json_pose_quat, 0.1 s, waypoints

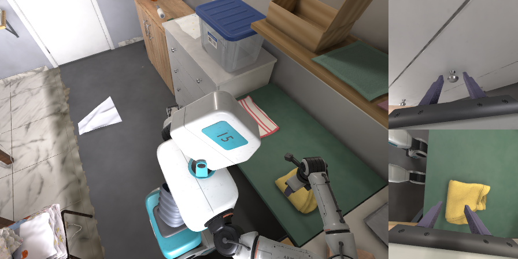R 429 -184 526, 13 1 -99, 99 4 13, 70. L 385 676 81, 75 40 -52, 3 -82 -57, 62. Base. Camera -81 -307 1452, 23 54 -81, 90 -44 -4
{"right": {"position": [0.429, -0.184, 0.526], "rotation": [0.043, 0.691, 0.720, 0.046], "gripper": 0.070}, "left": {"position": [0.385, 0.676, 0.081], "rotation": [0.279, -0.866, 0.110, -0.399], "gripper": 0.062}, "base": [0.000, 0.000, 0.000]}

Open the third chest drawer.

{"right": {"position": [0.429, -0.183, 0.526], "rotation": [0.041, 0.688, 0.724, 0.044]}, "left": {"position": [0.386, 0.677, 0.078], "rotation": [0.281, -0.868, 0.113, -0.393]}, "base": [0.000, 0.000, 0.001]}
